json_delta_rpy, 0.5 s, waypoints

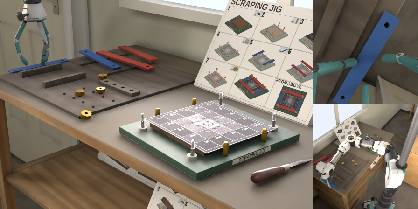R 620 -67 20, -3 -4 -100, 55 84 -5, 62, tips 0 -26 199, 37 21 200, -37 22 199. Base. Camera -891 -947 508, 90 26 -36, 28 -96 0

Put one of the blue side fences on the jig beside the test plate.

{"arm": {"position": {"x": -1.3, "y": -3.5, "z": -4.8}, "thumb": {"thumb_x": 0.0, "thumb_y": 0.7, "thumb_z": 0.5}, "index": {"index_x": 0.0, "index_y": 0.1, "index_z": 0.1}, "middle": {"middle_x": 0.3, "middle_y": -0.3, "middle_z": 0.0}}, "base": {"forward": -0.1, "left": -0.1, "turn_left": 0.0}}
